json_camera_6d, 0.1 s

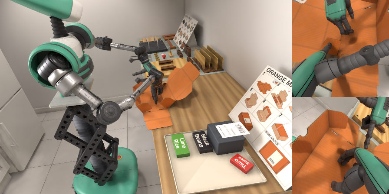R 60 17 1162, 13 90 41, -4 -41 91, 52, tips 15 13 124, 24 81 125, 6 80 125, -10 40 66, -21 39 60. L 26 -106 1318, -1 76 65, -72 -45 52, 79, tips 122 -1 31, 25 -150 88, 5 -40 64, -10 -38 59, -24 -37 54. Base. Camera 1549, -12 -83 -54
{"right": {"position": [0.060, 0.017, 1.162], "rotation": [-0.991, 0.133, 0.016, -0.040, -0.409, 0.912], "gripper": 0.052, "thumb": [0.015, 0.013, 0.124], "index": [0.024, 0.081, 0.125], "middle": [0.006, 0.080, 0.125], "ring": [-0.010, 0.040, 0.066], "little": [-0.021, 0.039, 0.060]}, "left": {"position": [0.026, -0.106, 1.318], "rotation": [-0.693, 0.460, -0.556, -0.721, -0.454, 0.524], "gripper": 0.079, "thumb": [0.122, -0.001, 0.031], "index": [0.025, -0.150, 0.088], "middle": [0.005, -0.040, 0.064], "ring": [-0.010, -0.038, 0.059], "little": [-0.024, -0.037, 0.054]}, "base": [0.000, 0.000, 0.000]}

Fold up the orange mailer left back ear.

{"right": {"position": [0.060, 0.026, 1.165], "rotation": [-0.991, 0.131, 0.016, -0.036, -0.385, 0.922], "gripper": 0.056, "thumb": [0.015, 0.013, 0.124], "index": [0.024, 0.089, 0.125], "middle": [0.006, 0.080, 0.125], "ring": [-0.010, 0.040, 0.067], "little": [-0.021, 0.039, 0.060]}, "left": {"position": [0.025, -0.097, 1.307], "rotation": [-0.616, 0.485, -0.620, -0.786, -0.427, 0.447], "gripper": 0.080, "thumb": [0.122, -0.001, 0.031], "index": [0.034, -0.150, 0.088], "middle": [0.005, -0.040, 0.064], "ring": [-0.010, -0.037, 0.059], "little": [-0.024, -0.036, 0.055]}, "base": [0.000, 0.000, 0.000]}
